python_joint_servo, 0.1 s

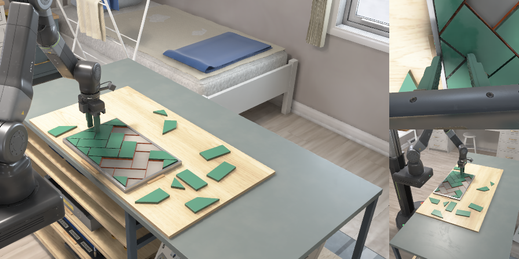R joints -32 42 101 0 37 32, 461 171 47, 0 0 -100, 0 -100 0, 38. Torso joints 457. Base. Camera -312 -1179 970, 59 62 -52, 73 -68 3
arm.servo_j([-0.552, 0.739, 1.755, -0.001, 0.647, 0.555])
arm.gripper.move(0.038)
torso.move(0.457)
base.move(0.000, 0.000, 0.000)

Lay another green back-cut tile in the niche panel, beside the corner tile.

arm.servo_j([-0.554, 0.723, 1.753, -0.001, 0.667, 0.557])
arm.gripper.move(0.047)
